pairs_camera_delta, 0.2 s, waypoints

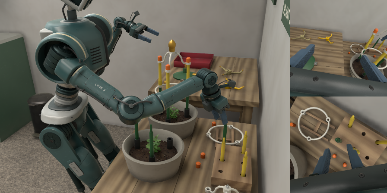R 302 89 1133, 39 75 53, 44 36 -82, 39. L 43 -329 1560, 89 43 -17, -38 48 -79, 110. Base. Camera 776, -4 -91 -42

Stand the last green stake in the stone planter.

R: position x=+3 y=+8 z=+5 grip=-3 | base forward=+0 left=+0 turn_left=+0.0
